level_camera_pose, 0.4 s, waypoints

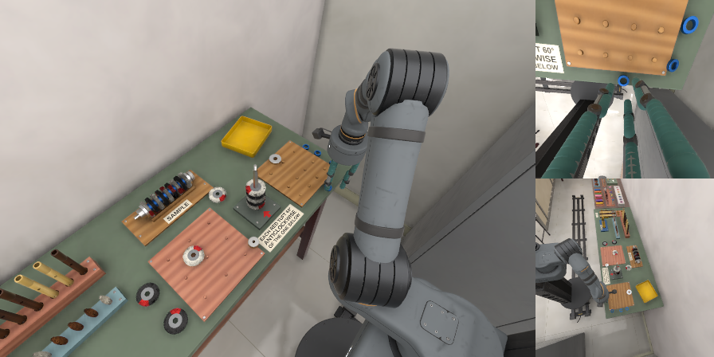R 224 692 510, 0 100 0, -14 0 99, 41. Base. Camera 726, 2 80 60, 100 -2 0
R556673378500600500486500599041 B500500500

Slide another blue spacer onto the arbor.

R556680377
